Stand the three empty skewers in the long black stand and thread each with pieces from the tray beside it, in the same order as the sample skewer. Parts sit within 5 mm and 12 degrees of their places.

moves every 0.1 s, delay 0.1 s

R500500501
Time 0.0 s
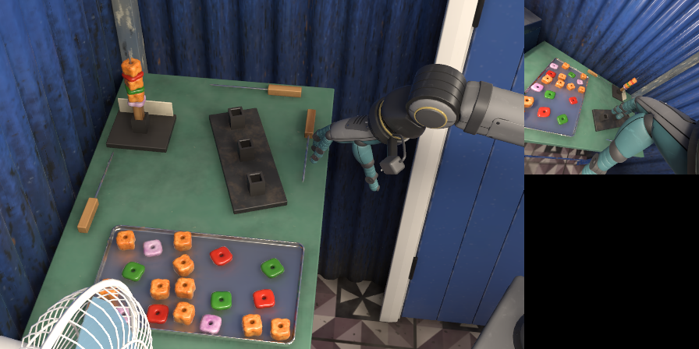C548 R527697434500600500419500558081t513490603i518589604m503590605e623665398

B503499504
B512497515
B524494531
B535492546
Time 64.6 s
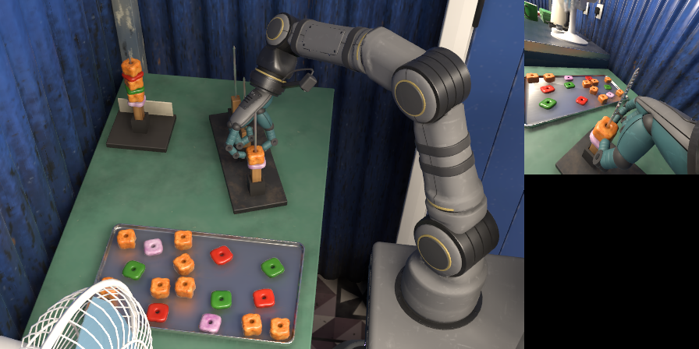C548 R492733476517591463409500458019t514517590i514561592m506537554e556670450

Rt499499500m500500505
R500491500t499497500i499504499m500500505
R500476500m500500505
R500458500
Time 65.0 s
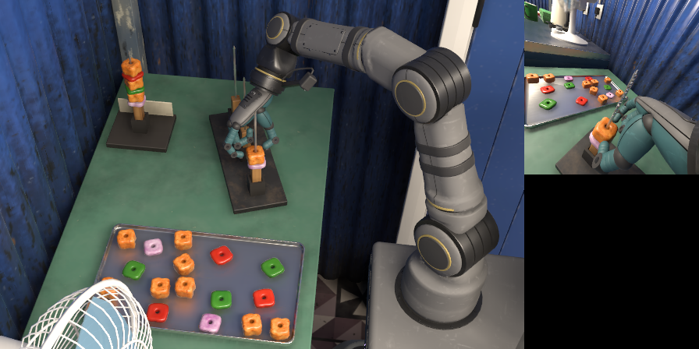C548 R492732476517591463409500458024t514514591i514564592m506536559e556670450

R499444500m500500503
R500436498
R500434493
R503450481
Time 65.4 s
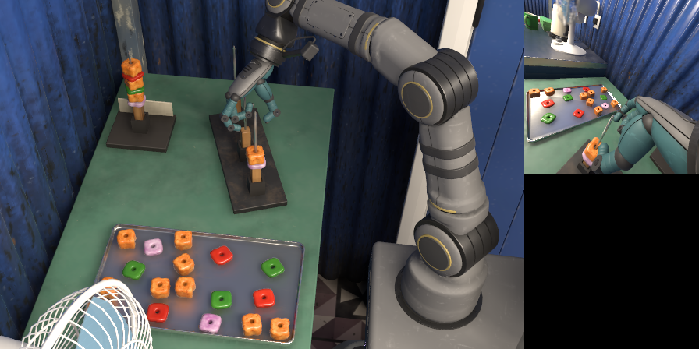C548 R492714476516592464409500458026t513513591i513566591m506536562e558669447

R505478463499498500500
R507509451499497500500
R507533449
R506546452500497499500
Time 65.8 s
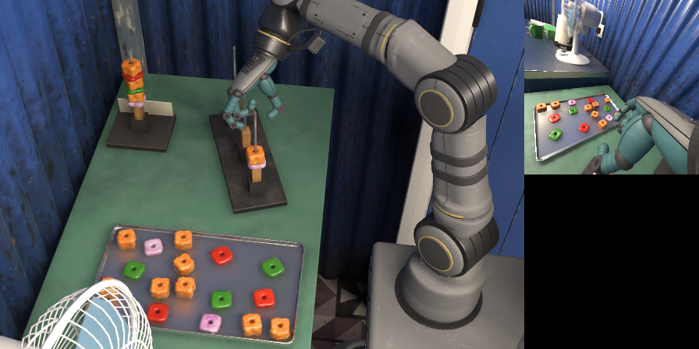C548 R495709462517591463410499456026t513513591i513566591m506536562e564666438

R506553457500497499500
R506556459500497499500
R505557460500497500500
R505557461500497500500
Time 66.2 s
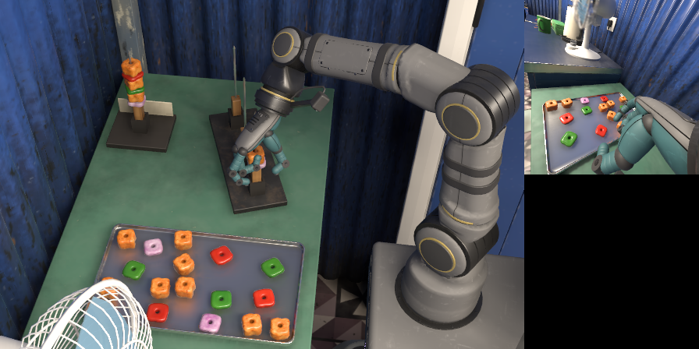C548 R497727448519591464412500453026t513513591i513566591m506536562e568665433

R505558463500497500500
R505555469
R504549477500498500500
R502537485
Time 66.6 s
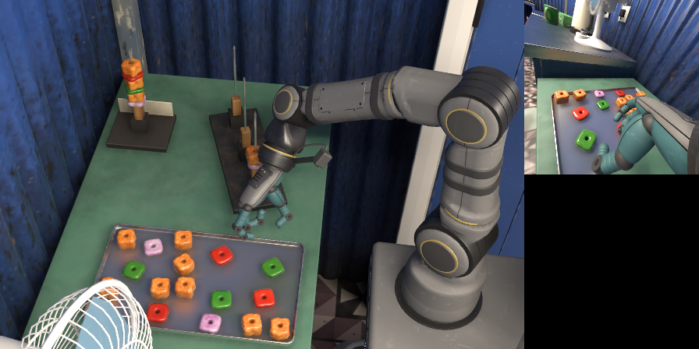C548 R498746437520591464413500451026t513513591i513566591m506536562e567665433

hold
R500509497
hold
hold
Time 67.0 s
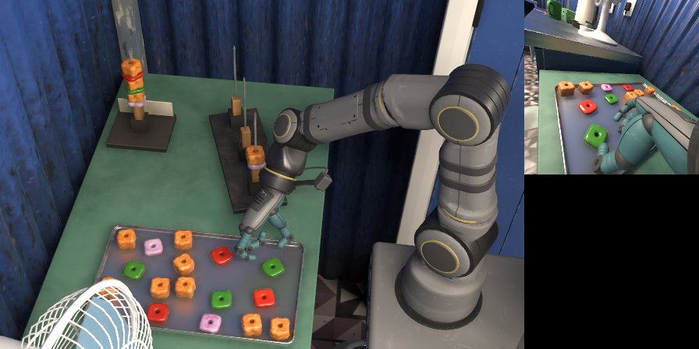C548 R499751435520591464413500450026t513513591i513566591m506536562e565665434

hold
R503506495
R506512490
R507517489
R505517492t500503500i500497500
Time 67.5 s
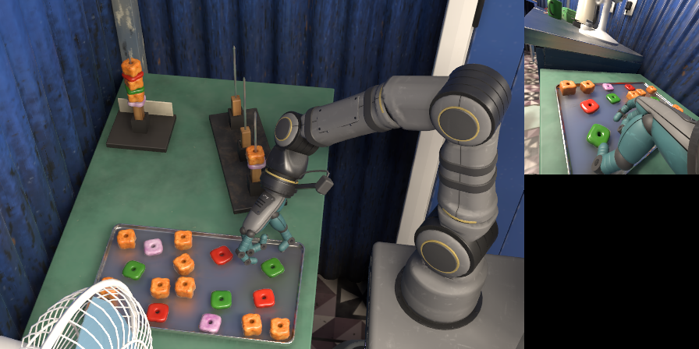C548 R500754433520591464413500450026t513513591i513566591m506536562e566665434

R502513496t500505500i500495500
R500509499
Ri500495500
Ri500495500
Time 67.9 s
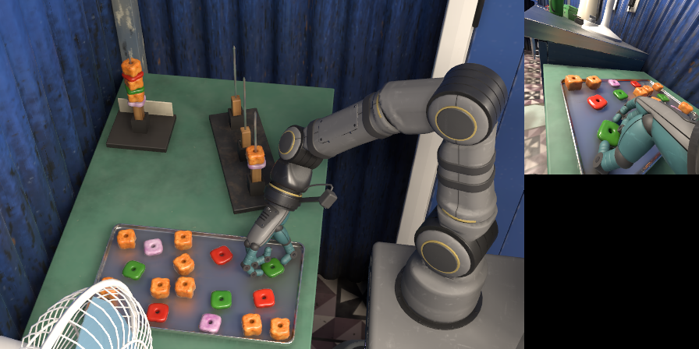C548 R501758431520591464413500450020t514516590i514562591m506536562e564666435

Rt499498500i500500501
Rt499500500i500499500m500500499
Rt499502500i500497499m500500497
hold
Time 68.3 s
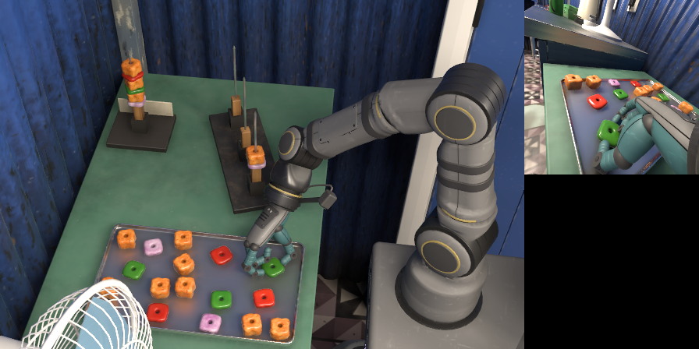C548 R501758431520591464413500450020t514516590i514560591m506536562e564666435

R500501500t500504499i501495499m500500497
R499500500t500504499m500500497
R499492501
R499477504500501500500m500500497
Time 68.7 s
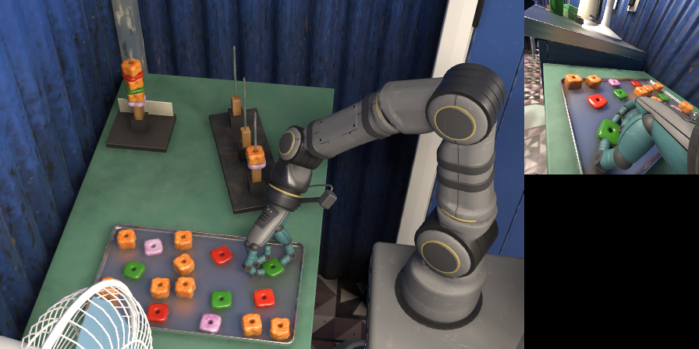C548 R501758431520591465413500450017t514518590i514559591m506536558e564666435

R498461511500503500500
R497449521500505500500t499501500i500497500m500500498
R495444531500508500500m500501499
R494443537500510500500i500496499m500501500
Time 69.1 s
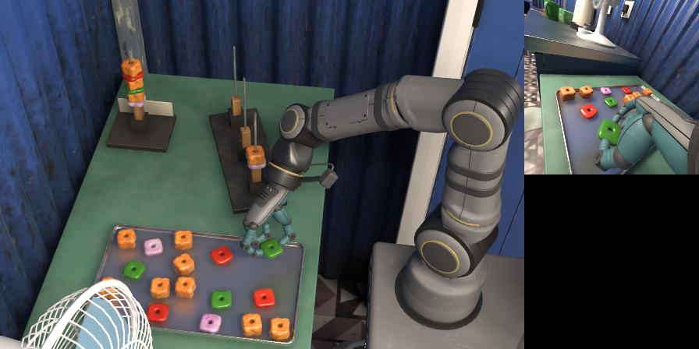C548 R500743437518591464411500454018t514518591i514560592m506537555e571665430

R494443540500511500500
R494444541500511500500t500502499i501495498
R494444541500511499500t500503499i501494498m500500499
R493445542500511499500
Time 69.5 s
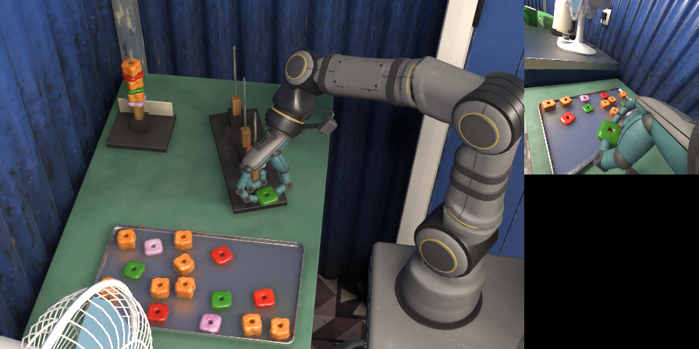C548 R498727448514592462407500465018t514518591i514559592m506537555e573665429

R492447544499511500500m500500498
R492452549499511500500
R492463550500511500500
R492478547500510500500
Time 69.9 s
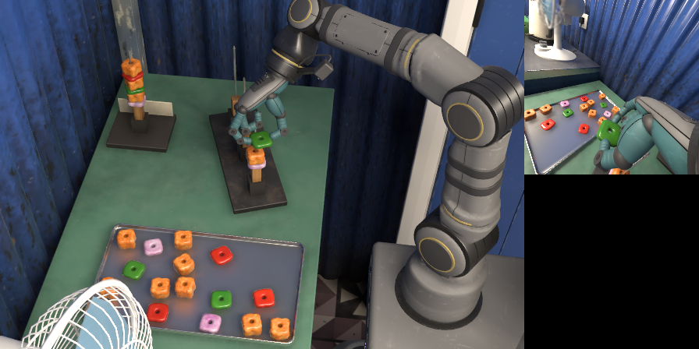C548 R495708465509591460402500478018t514518591i514559592m506537553e568665435

R494490537500507500500
R496497522
hold
Rt500502499i500496499
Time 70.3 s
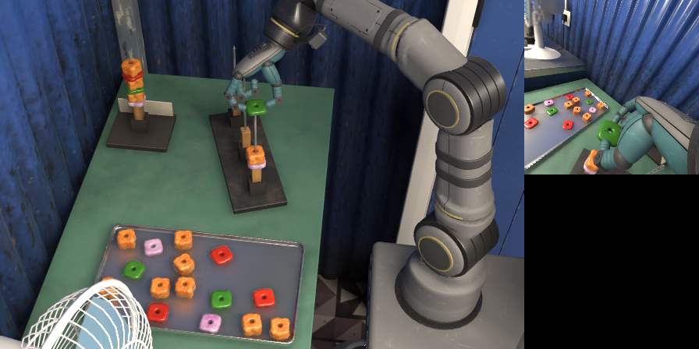C548 R493705474507591460401500484018t514518591i514559592m506537553e565666439

Rt500501499i500497499m500500501
Rm500500502
R499501500m500500503
R499503501
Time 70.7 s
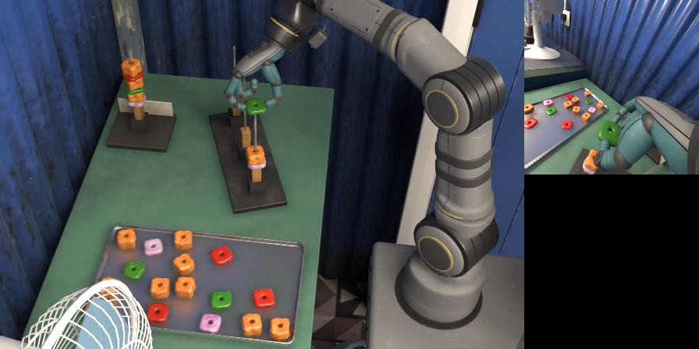C548 R493705474507591460401500484018t514518591i514559592m506537555e564666440

R498506501
R498510501
R499515501
R499522500
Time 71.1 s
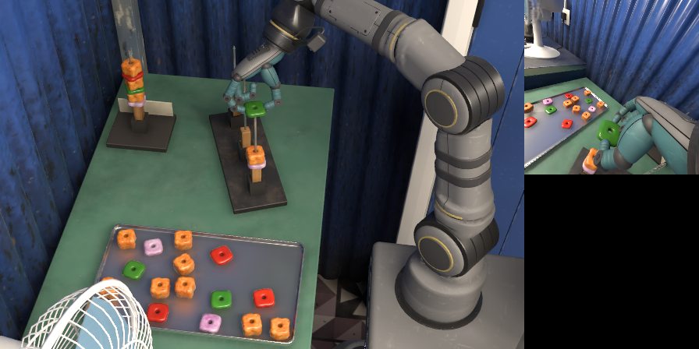C548 R493708475507591460401500484018t514518591i514559592m506537556e564666440

R500529500
R500539500
R500546500
R500545500
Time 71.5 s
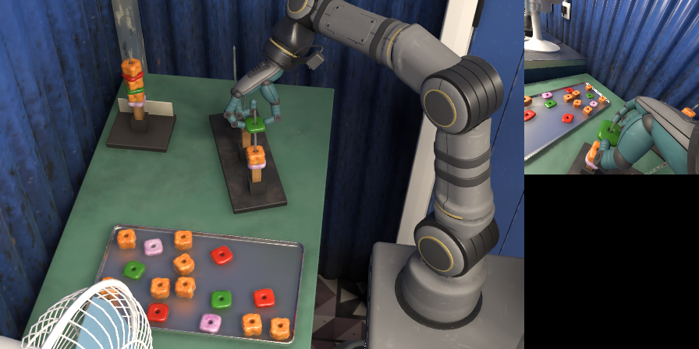C548 R493718475506591460401500484018t514518591i514559592m506537556e564666440

R499537500i500498499
R499524500t500501500i500499500
R499513501t500499500i500501500
R500506501t500498500i500501500
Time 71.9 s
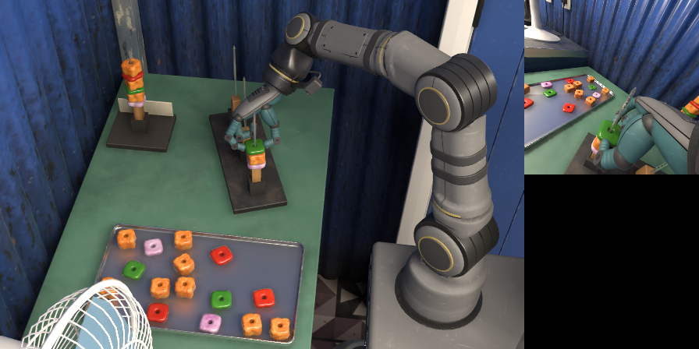C548 R493729475507591459401500484018t514518591i514560592m506537556e562667442

Rt500497500i500502500
Ri500502500
Rt499497500i499503500
Rt500499500m500500502
Rm500499504
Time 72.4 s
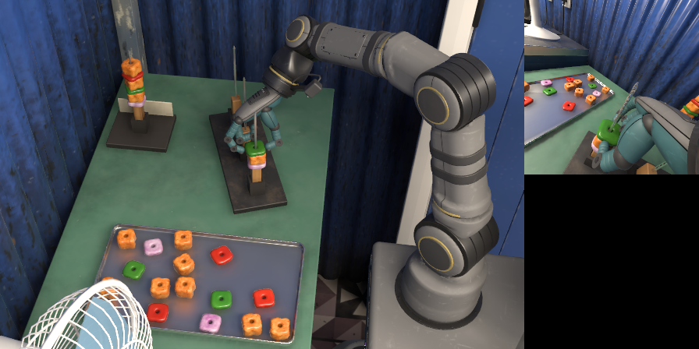C548 R493730475507591460401500484024t513514591i513564592m506537557e562667442

R499490500m500499504
R499475500m500500504
R499456500
R500442501t499500500
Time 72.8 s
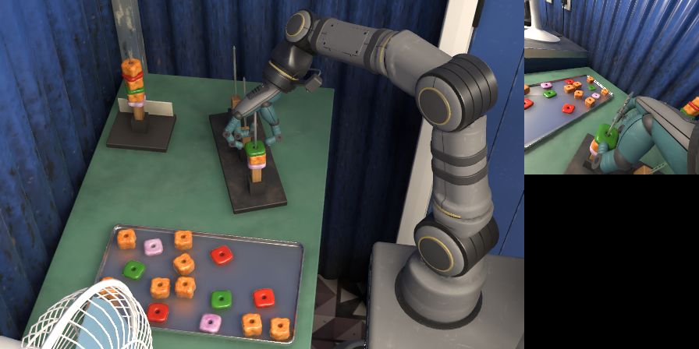C548 R493726475507591460401500484024t514514591i513564592m506537561e562667442

R496438496500503500500
R489444488500508500500
R479459478500514500500
R471476469499519500500
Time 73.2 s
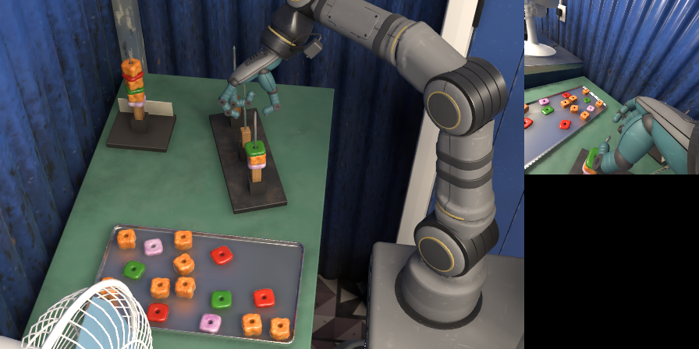C548 R490705472504592460400500491024t513514591i513564592m506537562e566666437

R466490464499523501500
R463497461500524501500
R463500461500525501500
R464502462500525500500
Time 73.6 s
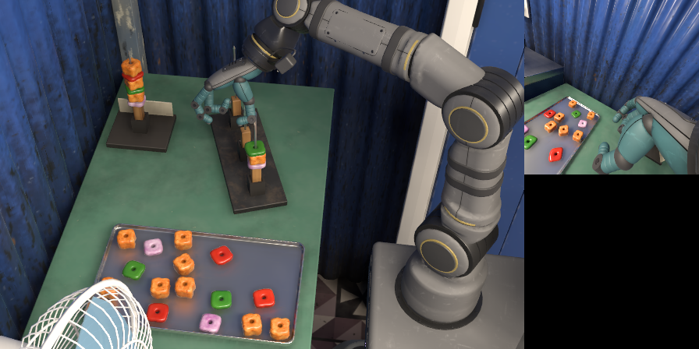C548 R478703459493591460402500518024t513514591i513564592m506537562e571665431

R468508465500525500500
R473515470500525501500
R479525477501525501500
R486534485501526501500
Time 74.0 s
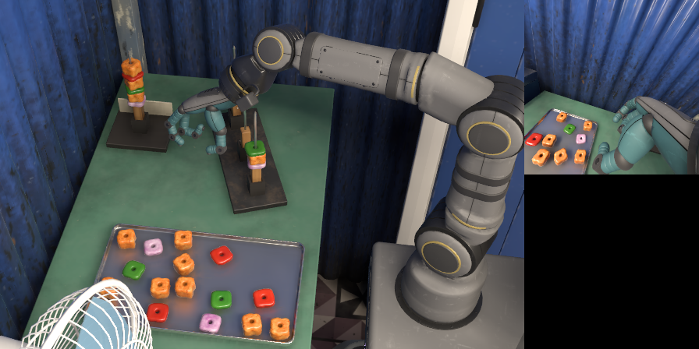C548 R469706450484591463409501541024t513514591i513564592m506537562e573665428

R492543491500526500500
R497549496500526500500
R499553498500525500500
R501554499500525500500
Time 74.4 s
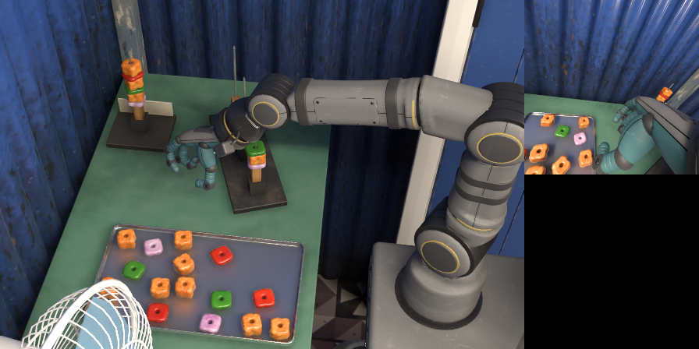C548 R466722447473592471428500569024t513514591i513564592m506537562e574665424

R501555499500525500500e484501492
R501555499500525500500
R501552499500523500500
R502546499500520499500
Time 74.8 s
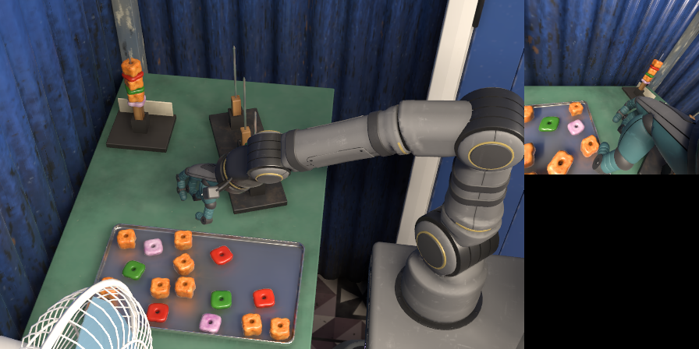C548 R467741447466592479449501586024t513514591i513564592m506537562e568665423

R499531499500515501500e481502553
R497514500500509503500e489503547
hold
R498499500
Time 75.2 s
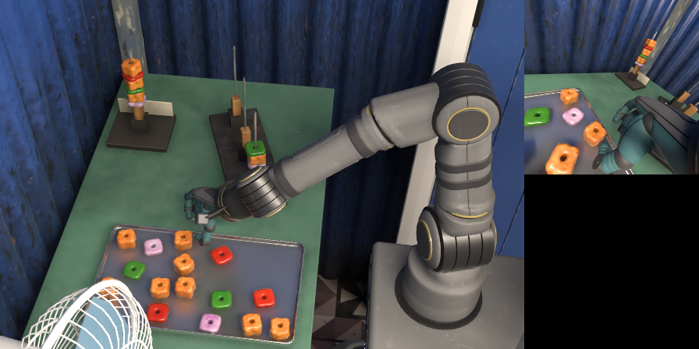C548 R466749447463591484461501592024t513514591i513564592m506537562e563666437

hold
hold
R494506499
R489513497
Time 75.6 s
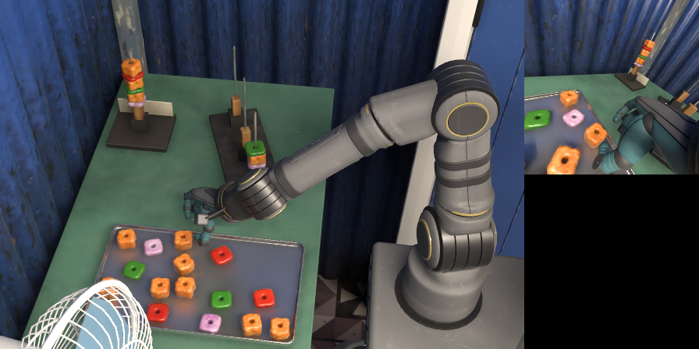C548 R466749446462591484462500592024t513514591i513564592m506537562e563666438

R488518496
R491519497t501503500i501497500
R496514499501500500500t501505500i501495500
R498509500i501495500
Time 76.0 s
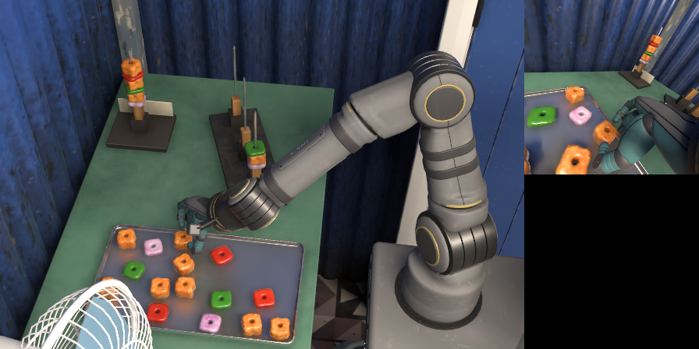C548 R463755445462591484461500592021t514516591i514562592m506537562e556669447

Ri500494500
Ri500495500
Rt499498499i500498499
Rt500501499i501497498m500500499
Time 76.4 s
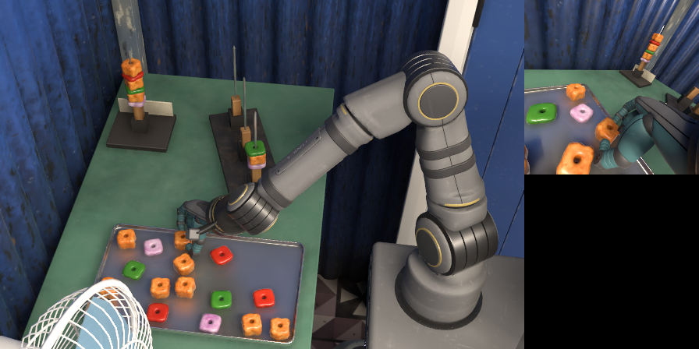C548 R463755445462591485461500592017t514518591i514557592m506537562e555670447

Rt500503499i501497498m500500497
Rt500504500i500496499
R500491500500499500500t500504499i500495499m500500497
R500476501500497500500m500500497
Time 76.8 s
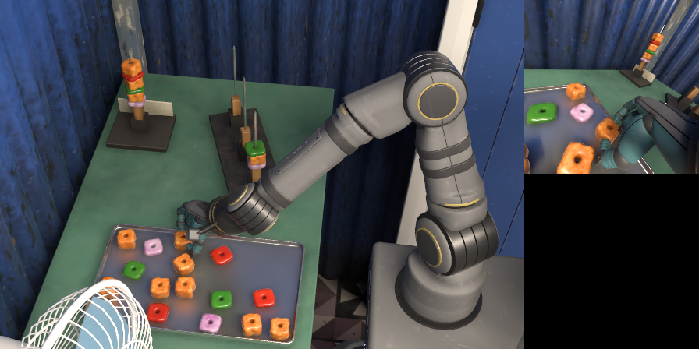C548 R463755445462591485461500592015t514519590i514557591m506537559e555670447

R500466501500495500500
R500467501500493500500t500503499m500500497
R503476500499492498500e518491456
R501480500499491498500e512495437
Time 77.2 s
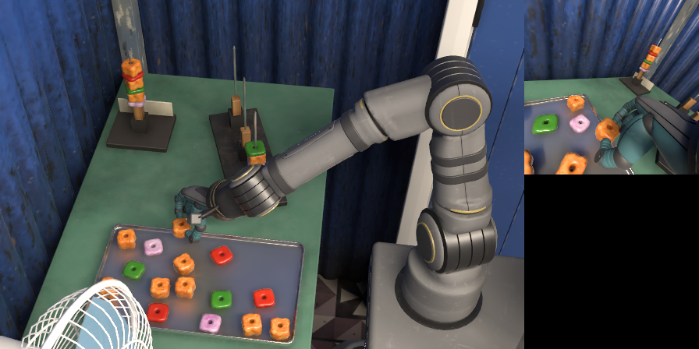C548 R463746445463591483456500590015t514520591i514557592m506537556e561667440

R498480501500491500500i501494498m500500498e508499442
R496478501501491502500
R497471502500487502500
R499464502500482500500
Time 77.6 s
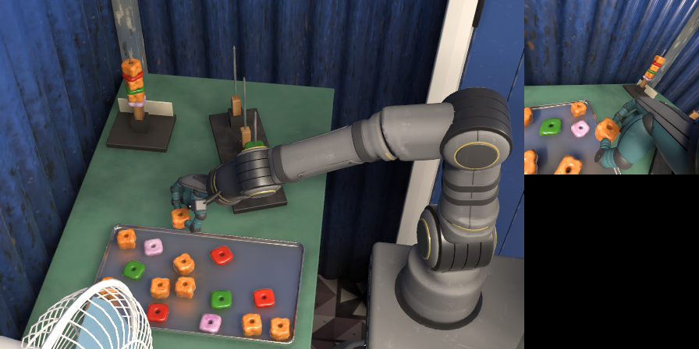C548 R463738445466592478446500584014t514520591i514557592m506537554e566666422

R499458501500478500500
R499456502500476500500
R499455502499475500500
R499455502499475500500
